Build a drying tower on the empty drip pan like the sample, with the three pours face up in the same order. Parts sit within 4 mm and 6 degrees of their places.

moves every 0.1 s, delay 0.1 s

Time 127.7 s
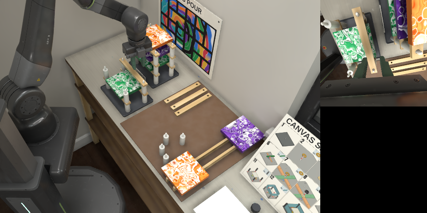C551 R479736493500600500592500540031e425609461

R524497490500518499500
R524505490500518500500
R524511490500518500500
R524515490500518500500
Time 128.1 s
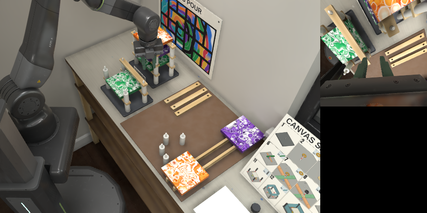C551 R491736488500600500599500512031e433612460

R524516490500518500500
R524517490500518499500
R524517490500518499500
R524517490500518500500
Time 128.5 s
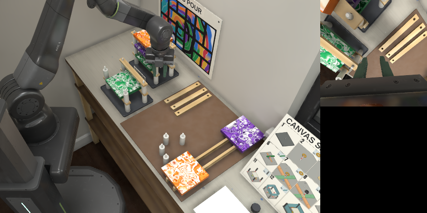C551 R502743484500600500599500484031e442619461

R525517490500517500500
R525517490500517499500
R524517490501518499500
R524517490501518500500
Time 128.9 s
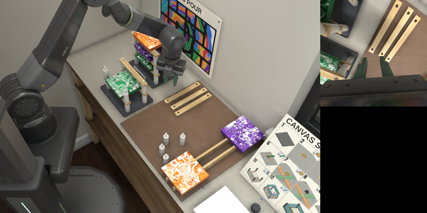C551 R513751480500600500591500458031e452627461

R524517490500518500500
R524517491500518499500
R524516490500518499500
R523515490500517500500
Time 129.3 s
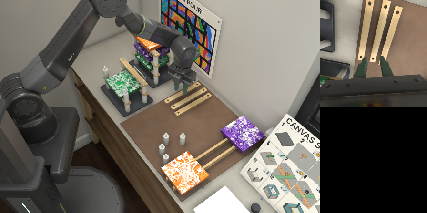C551 R524759476500600500576500435031e461636460

R522514491500516500500
R516510493500512500500
R510506495500507499500
R504502498500503499500
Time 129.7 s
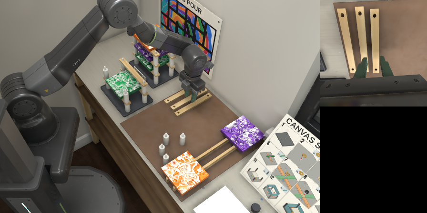C551 R533765472500600500560500420031e467642459

R500500500500501500500
R499499500
hold
R500502500
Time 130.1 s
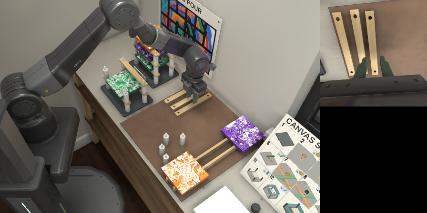C551 R534765472500600500559500419031e467643459

R502514502
R505526504500501500500
R503528503
R501522501
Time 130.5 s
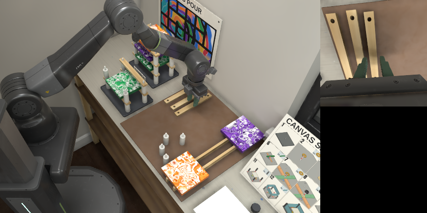C551 R535775473500600500558500419031e471650461

R499511499
R499503499
hold
hold
R499499500500500499469
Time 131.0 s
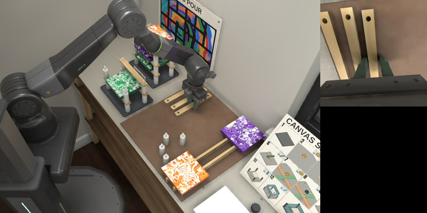C551 R535778473500600500558500419031e472652462

hold
R499499500500500500500
hold
hold
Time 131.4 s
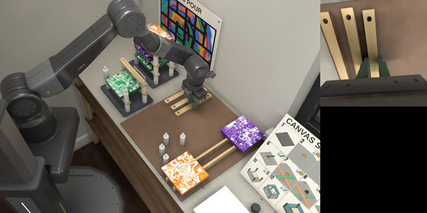C551 R535778473500600500558500419021e472652462

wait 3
R499489499
R499478499
R499471499
R499471500
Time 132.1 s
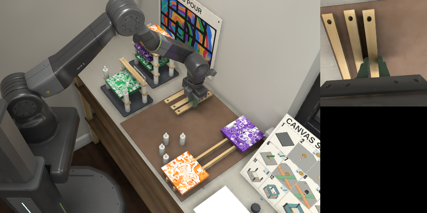C551 R535772473500600500558500419021e469647460

R499476500
R499484500
R499492499
hold
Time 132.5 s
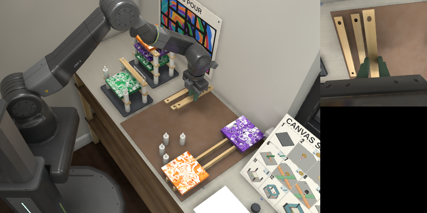C551 R535763473500600500558500419021e467642459

hold
hold
R491493494500494500500
R482487487500488500500
